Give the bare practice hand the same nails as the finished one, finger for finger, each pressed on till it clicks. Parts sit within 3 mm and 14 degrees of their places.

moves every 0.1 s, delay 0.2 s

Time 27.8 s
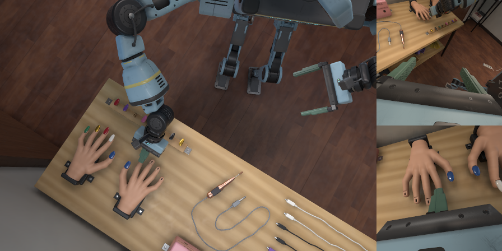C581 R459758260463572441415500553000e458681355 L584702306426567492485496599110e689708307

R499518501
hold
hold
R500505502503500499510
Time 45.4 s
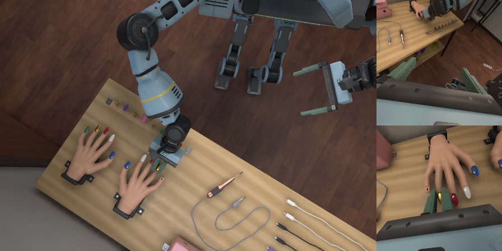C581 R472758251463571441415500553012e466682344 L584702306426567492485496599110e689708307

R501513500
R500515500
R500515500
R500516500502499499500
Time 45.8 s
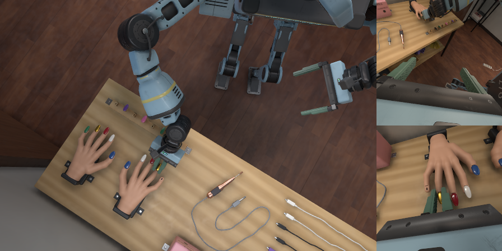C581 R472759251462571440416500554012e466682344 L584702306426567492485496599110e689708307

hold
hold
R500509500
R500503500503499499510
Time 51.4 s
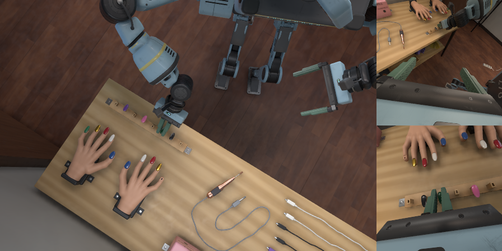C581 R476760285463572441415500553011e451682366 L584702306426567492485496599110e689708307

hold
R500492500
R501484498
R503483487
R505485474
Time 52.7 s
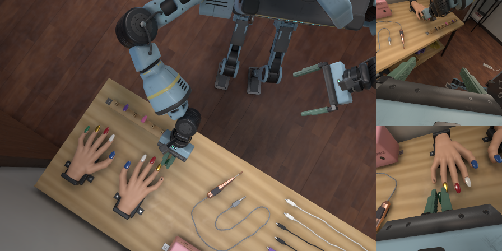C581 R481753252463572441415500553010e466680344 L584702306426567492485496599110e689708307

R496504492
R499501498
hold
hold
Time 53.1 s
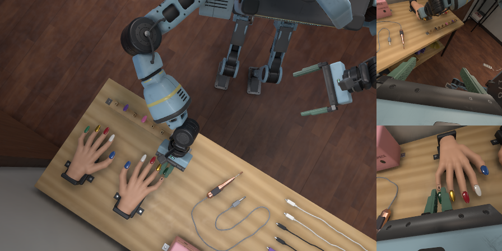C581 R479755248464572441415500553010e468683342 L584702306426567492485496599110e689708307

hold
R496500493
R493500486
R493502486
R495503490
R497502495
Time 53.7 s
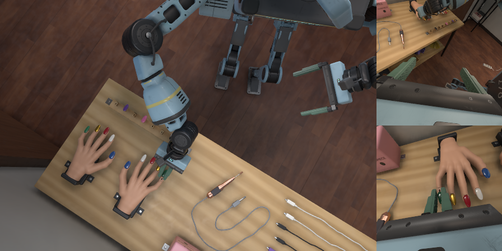C581 R477755244463572441415500553010e470684340 L584702306426567492485496599110e689708307

hold
hold
hold
R500503500
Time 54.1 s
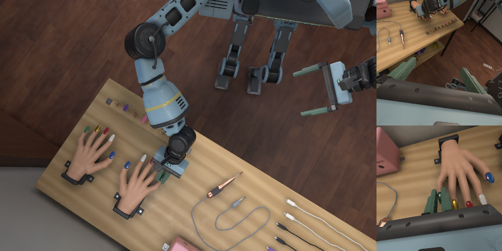C581 R476756242464572441415500553010e470685339 L584702306426567492485496599110e689708307

R500506500
R500507500
R500506500
R500507501
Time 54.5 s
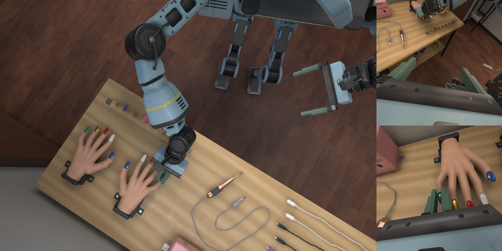C581 R476758242463572441415500553010e471685339 L584702306426567492485496599110e689708307

R500508501
R500510501
R500512500
R500514500
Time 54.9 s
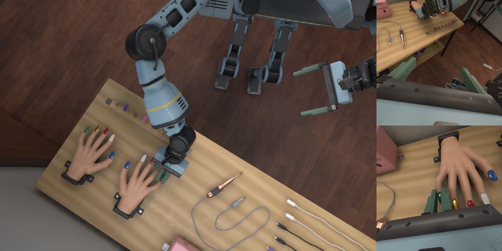C581 R476759242463571440415501553010e471686338 L584702306426567492485496599110e689708307

R500514501
R500515501
hold
hold
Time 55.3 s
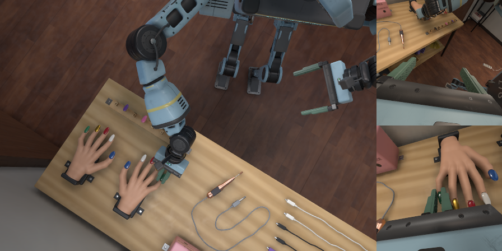C581 R476759242463570439415501553010e471687338 L584702306426567492485496599110e689708307

R500509500
R500503500503500499510
R500502500502500500507
R500502500501500500500
hold
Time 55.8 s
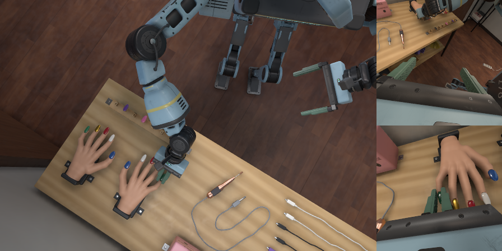C581 R476759242463571440415500553018e471686338 L584702306426567492485496599110e689708307

R501498500
R501495500
R500491500
R500492501
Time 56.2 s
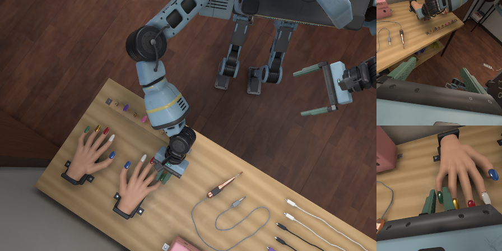C581 R476759242463572441415500553017e471686338 L584702306426567492485496599110e689708307

R501495501
hold
hold
R499500500500500500483
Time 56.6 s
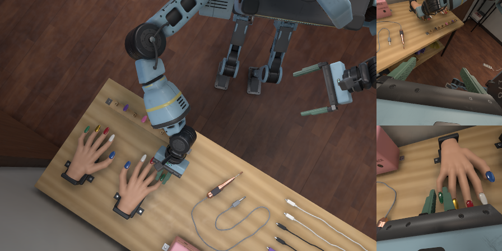C581 R476756242463571441415500553017e471684339 L584702306426567492485496599110e689708307

hold
R500500500
hold
hold
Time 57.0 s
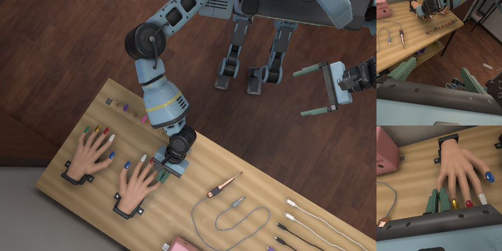C581 R476756242463571441415500553000e471684339 L584702306426567492485496599110e689708307

R500502500
R500505500
R500507501
R500507501
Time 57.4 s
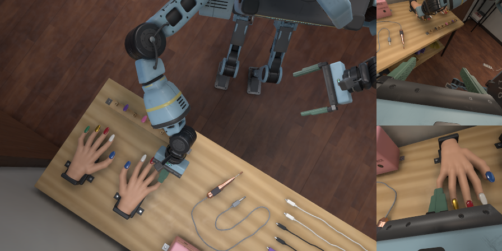C581 R476757242463572441415500553000e471685339 L584702306426567492485496599110e689708307

R500508501
R500511501
R500515502
R500518502
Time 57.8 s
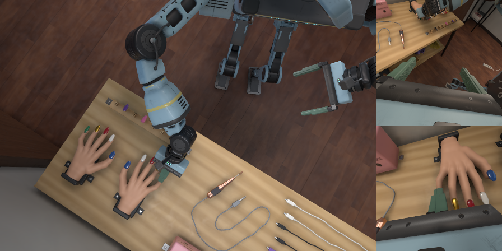C581 R476758242463571440415500553000e471686338 L584702306426567492485496599110e689708307

hold
hold
hold
R500508502
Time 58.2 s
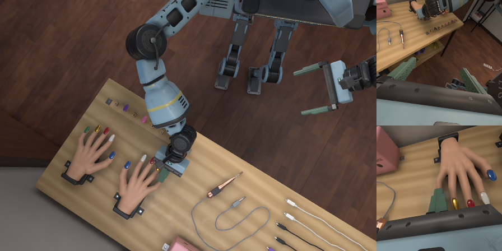C581 R476758242462569439415500553000e471686338 L584702306426567492485496599110e689708307

R500496504504500498527e496497504
R504479510
R508464516501500500540
R514461523500500500529
R517465528500500500535
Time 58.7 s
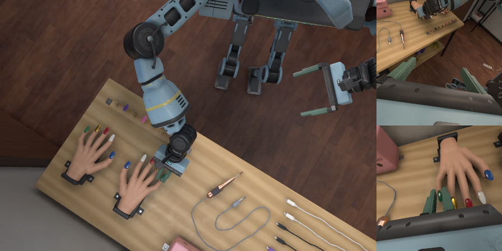C581 R477752245463572441415500553029e468681342 L584702306426567492485496599110e690708307

R517469529
R516472527500501500516
R513478521
R509486514
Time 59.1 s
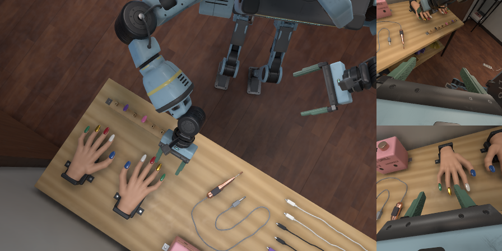C581 R485737257463571440415500553078e464671350 L584702306426567492485496599110e690708307

R504494506
hold
R500500500
hold
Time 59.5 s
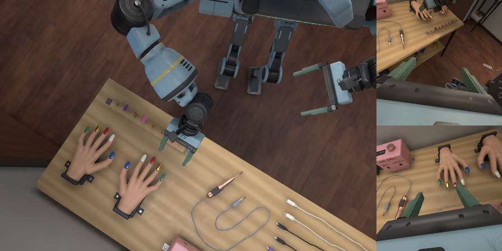C581 R488732262463571441415500553080e464669352 L584702306426567492485496599110e690708307

hold
hold
hold
hold
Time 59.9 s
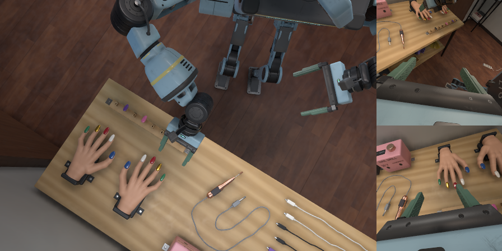C581 R488731262463571441415500553080e464669352 L584702306426567492485496599110e690708307

hold
hold
hold
hold
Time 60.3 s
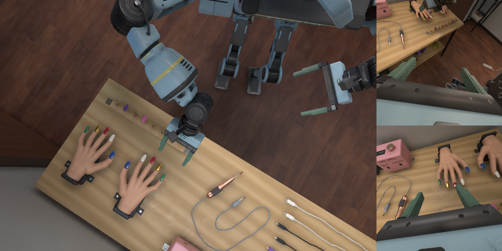C581 R488732262463571441415500553080e464669352 L584702306426567492485496599110e690708307

done
